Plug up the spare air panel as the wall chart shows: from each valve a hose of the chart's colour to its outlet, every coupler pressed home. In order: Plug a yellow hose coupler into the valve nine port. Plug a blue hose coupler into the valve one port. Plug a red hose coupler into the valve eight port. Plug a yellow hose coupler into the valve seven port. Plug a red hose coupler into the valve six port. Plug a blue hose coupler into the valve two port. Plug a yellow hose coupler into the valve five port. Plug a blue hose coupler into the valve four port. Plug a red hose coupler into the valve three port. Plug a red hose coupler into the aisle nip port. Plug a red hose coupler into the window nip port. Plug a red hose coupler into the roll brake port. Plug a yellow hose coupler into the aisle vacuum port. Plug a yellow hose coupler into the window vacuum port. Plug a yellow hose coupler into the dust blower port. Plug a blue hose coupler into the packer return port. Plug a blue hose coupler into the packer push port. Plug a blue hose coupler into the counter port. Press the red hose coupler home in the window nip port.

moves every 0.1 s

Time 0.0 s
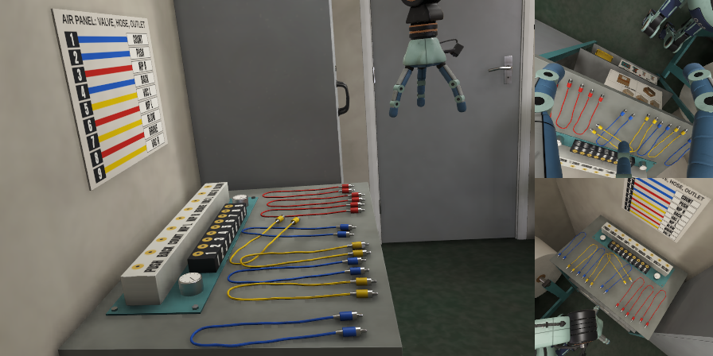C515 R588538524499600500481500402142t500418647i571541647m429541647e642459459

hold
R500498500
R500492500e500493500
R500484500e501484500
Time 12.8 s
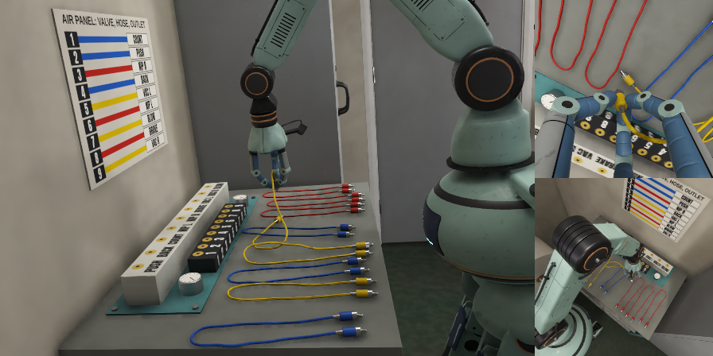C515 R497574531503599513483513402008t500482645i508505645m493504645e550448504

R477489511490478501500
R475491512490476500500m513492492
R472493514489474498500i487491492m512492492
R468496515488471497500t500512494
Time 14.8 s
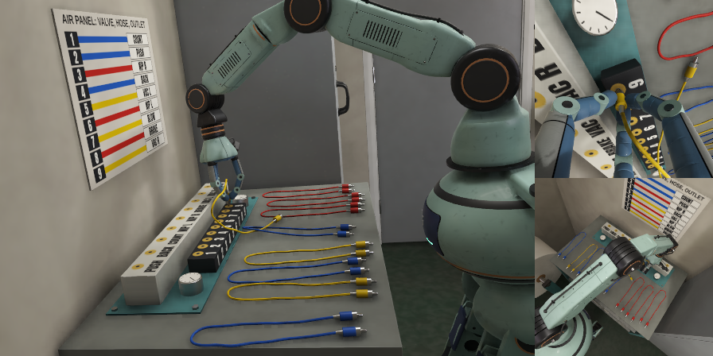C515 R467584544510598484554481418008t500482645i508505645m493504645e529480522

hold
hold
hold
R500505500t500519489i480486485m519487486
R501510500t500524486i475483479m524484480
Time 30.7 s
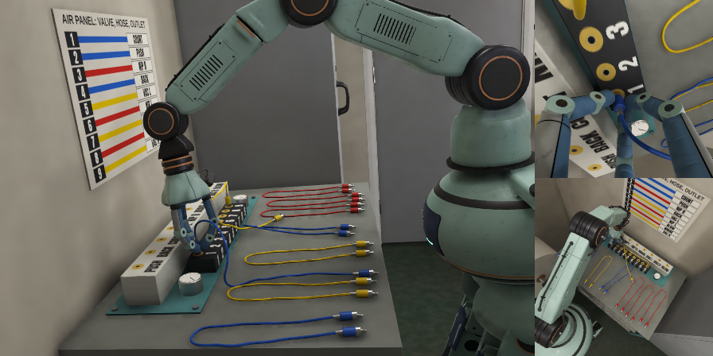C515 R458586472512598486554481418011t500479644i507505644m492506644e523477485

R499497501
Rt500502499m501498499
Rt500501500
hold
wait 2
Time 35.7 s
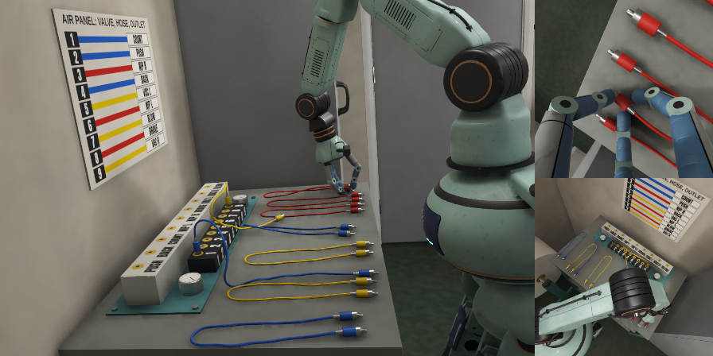C515 R546597575528596496405528514025t500480646i518510647m482510646e556463542

hold
hold
R500503500t500500501
Rt500499501i495497500m504498500
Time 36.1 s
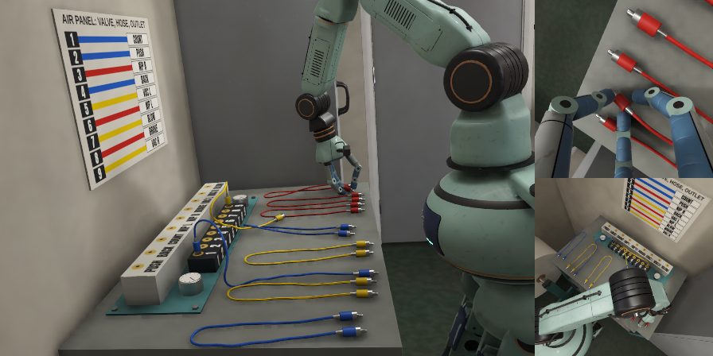C515 R546597575528596496405528514025t500479647i517510647m482510646e556463542

hold
Rm504498500
Ri495497500m504497500
Rt500501500i495497500m504497500
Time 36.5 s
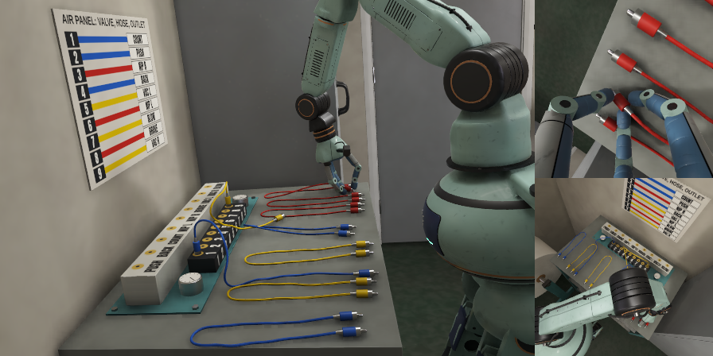C515 R546597575528596496405528514018t500478647i512507647m487507647e556463542

Ri495497500m504497500
R500502500i500500499m505498500
R500499500m503499500
R500495500t500507498i490495495m507496496
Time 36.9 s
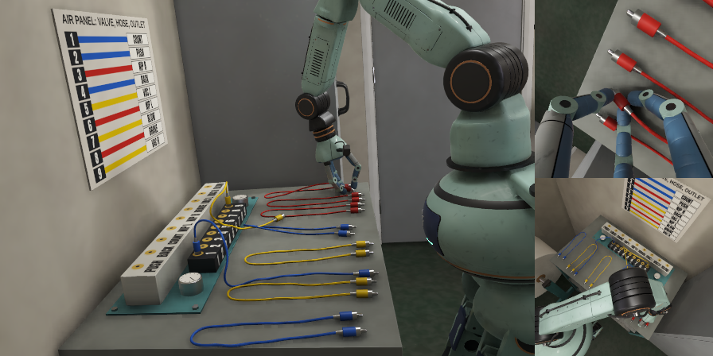C515 R546596575528596496405528514016t500478647i513507647m490506648e556462541

R500489500t500508497i488493494m507496495
R500483501t500508497i487493494m508495494
R500479501t500507497i490494495m509496495
R500478500t500508496i491494495m509495495
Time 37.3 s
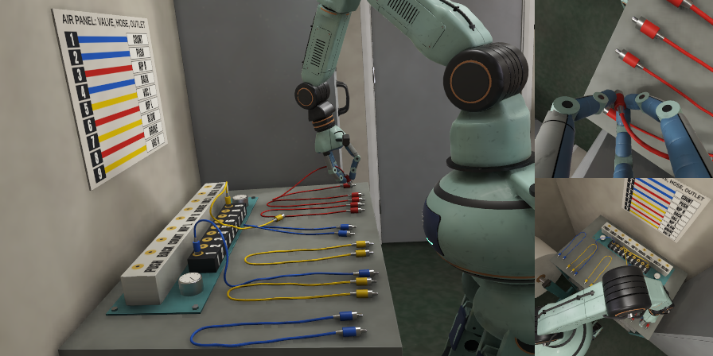C515 R546588575527596496405527514008t500481646i507505646m492504645e559458539

R500486500t500509496i490493495m510495495
Rt500510496i489493494m511494494
Rt500511495i488492493m512494493
Ri488491492m513493492
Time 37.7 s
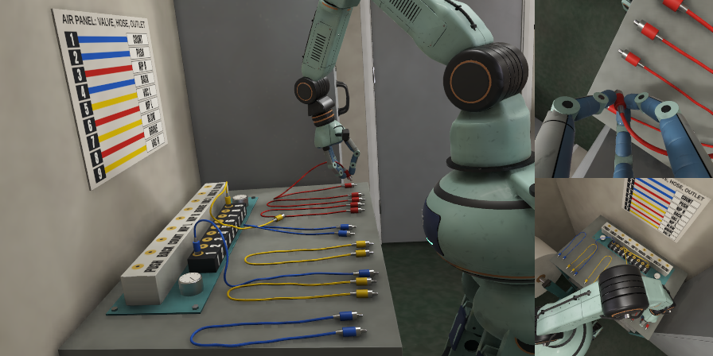C515 R546586575527596496405528514008t500481646i507504646m492504645e560456537

Rt500512494i487490491m514492491
Rt500513493i486490490
R500499499t500514493i485490489m515492490
R496490498t500515493i484489489m516491489
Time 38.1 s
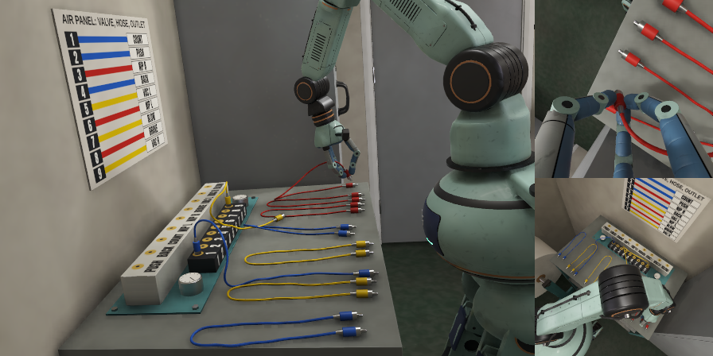C515 R546585575527596496405528514007t500481646i507504646m493504645e560456537

R491479496500502500500t500516492i483488488m517490488
R485469493500507501500
R481463490500513503500i484488488
R475459487501521505500t500515493i485489489m516491489
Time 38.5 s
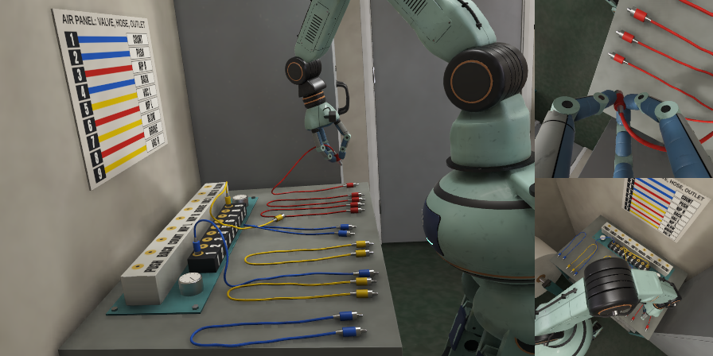C515 R538571572523597493407524529007t500481646i506504646m493504645e563450531

R470458485502529506500m515491490
R464461482503534506500t500514493i486489490m514491490
R460466480504536506500
R457474478505536506500i487489490
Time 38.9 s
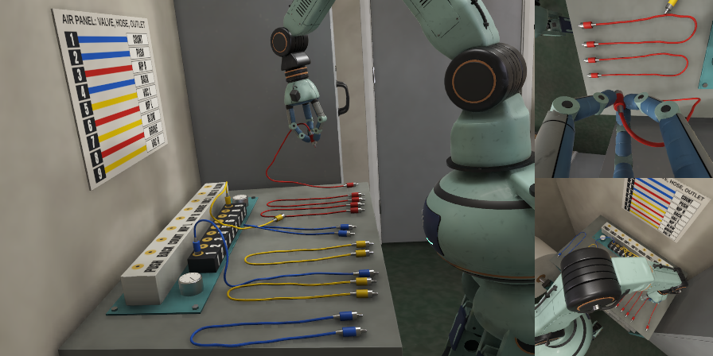C515 R522555564510599491432514572007t500481646i507504646m493504645e566443521

R455480477506536506500m514491491
R455487477506534505500i487489491
R456491477506532504500
R457494478506530503500
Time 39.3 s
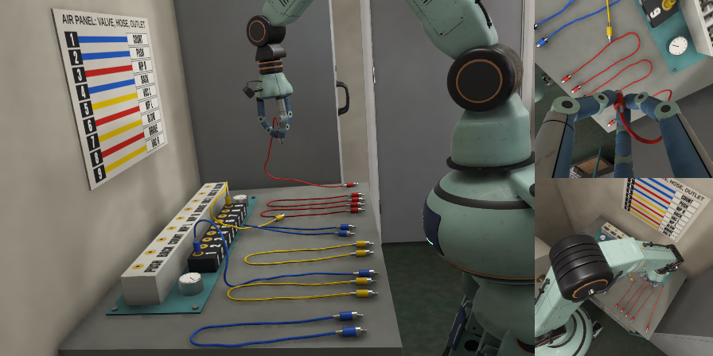C515 R502549554501600498475502597007t500481646i507504646m493504645e563442514

R459495479507529502500
R459495478507529501500
R459496478506529501500
R458498478506530500500
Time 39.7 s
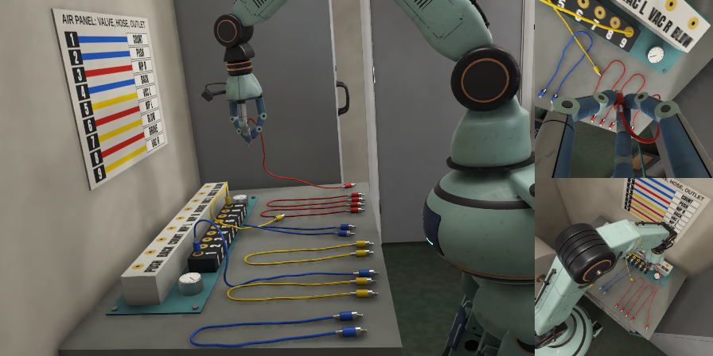C515 R483547546502600507520492598007t500481646i507504646m493504645e555446510

R457501478507530499500
R456510478507529498500i487489491m513491491
R459522479506527498500
R474539486504520499500
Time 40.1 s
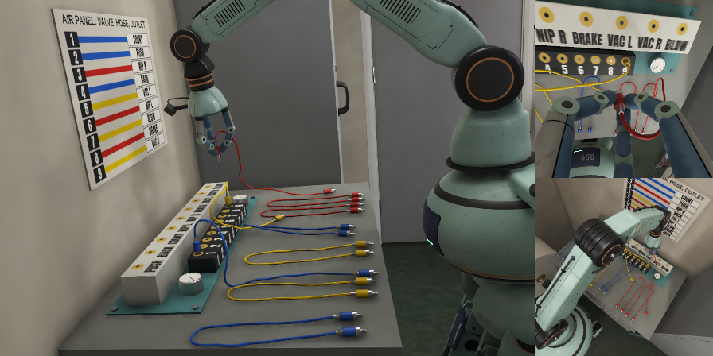C515 R465554537511598514557482580007t500481646i507504646m493504645e538459507

R492552494502512499500
R505552499501506500500
R509545499
R507536499
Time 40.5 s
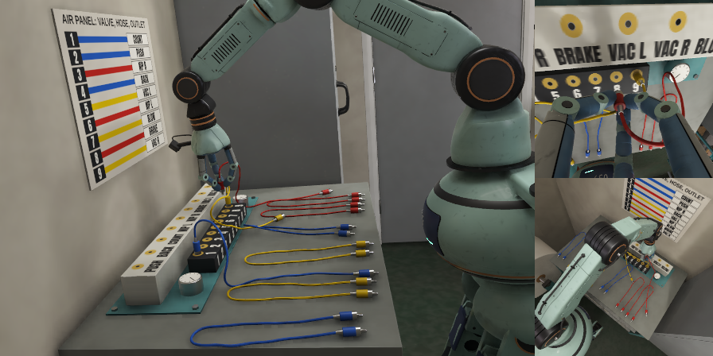C515 R467575536513598514563481575007t500481646i507504646m493504645e531469508

R503526500t500514494i483491489m515492490
R501515500
R501505500
hold
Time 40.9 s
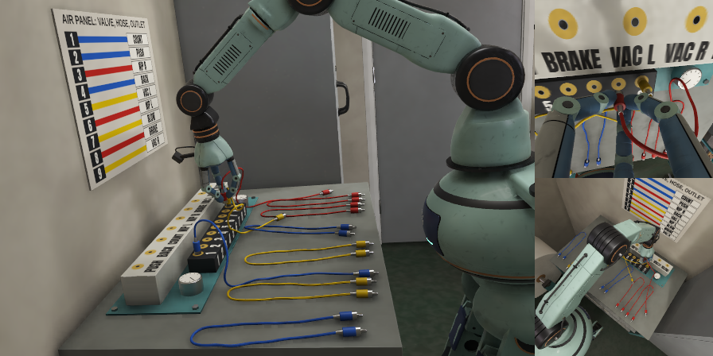C515 R467580536513598514563481575007t500481646i506504646m493504645e529472508

hold
hold
hold
R500505503498500503500
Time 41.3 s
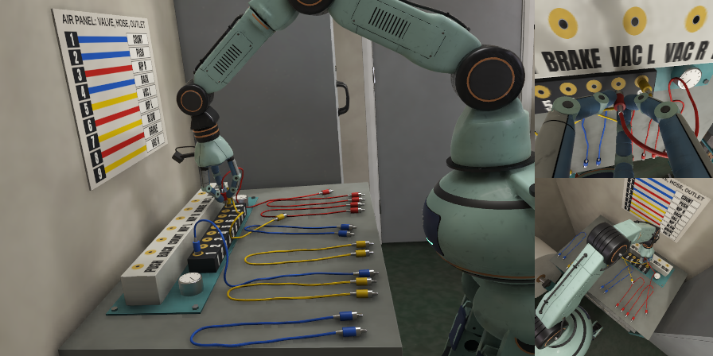C515 R467581536512598514563482575007t500481646i506504646m493504645e529471508

R500510505496500506500
R500509504497500505500
R500505501
R500504499499500500500
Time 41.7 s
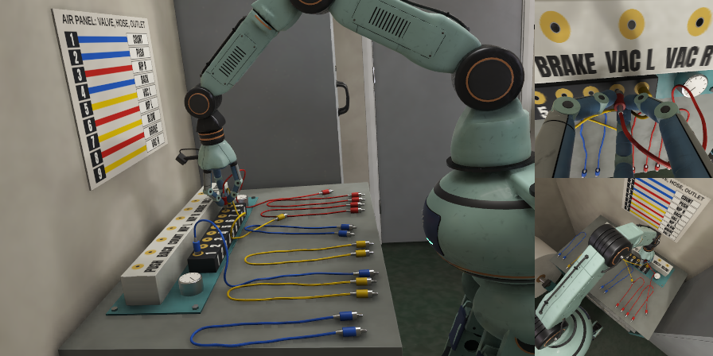C515 R467584537506599511564488576007t500481646i506504646m493504645e530471510

R500505499
hold
hold
hold
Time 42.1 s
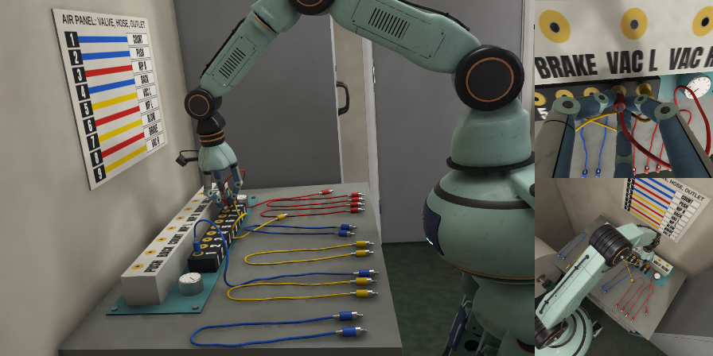C515 R467585537507599510564488576006t500481646i504505645m494504645e529472510

hold
hold
hold
hold
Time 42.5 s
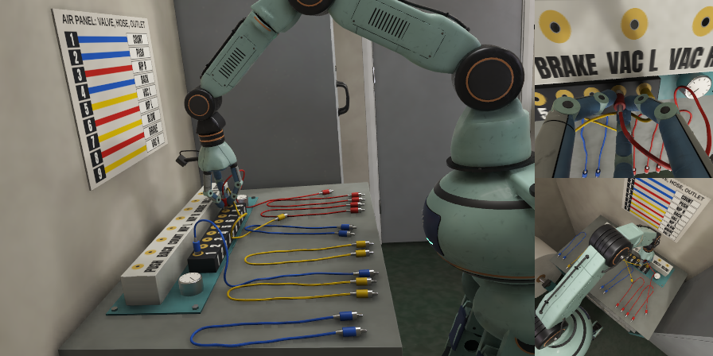C515 R467585537507599510564488576006t500481646i505505646m493504645e529472510

hold
R500506501t500517492i482487486m518490488
R500510501t500525486i473482476m526485478
R501513501t500525485i472482474m527484476
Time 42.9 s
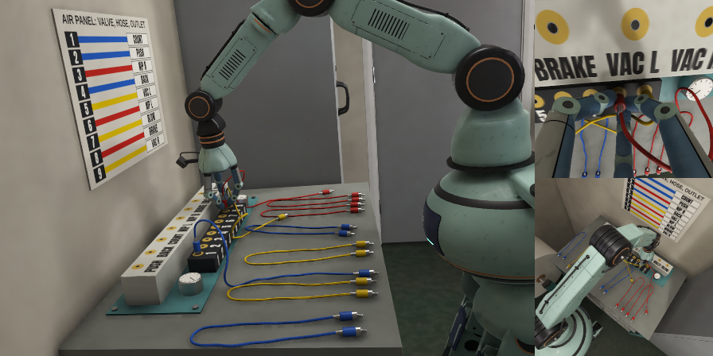C515 R467586537506599510564488576005t500482646i504505645m494503644e529472511

R501515501t500525485
R501512501
hold
hold
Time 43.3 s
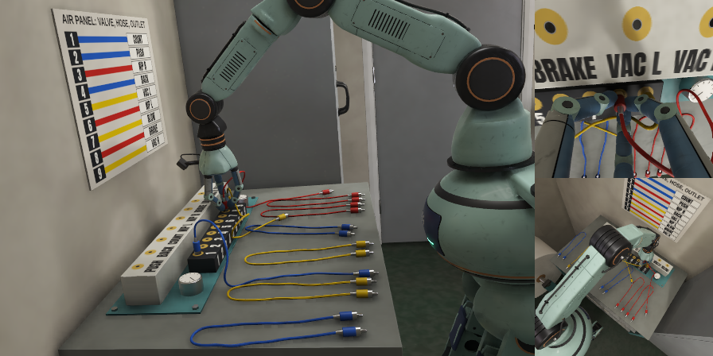C515 R467587537506599510564488576005t500482645i504505645m494504644e529473511

hold
R500506501t500524486i474482475m527485477
R500502500t500518491i482486484m519489486
R500501500t500507498i499496496m503498497
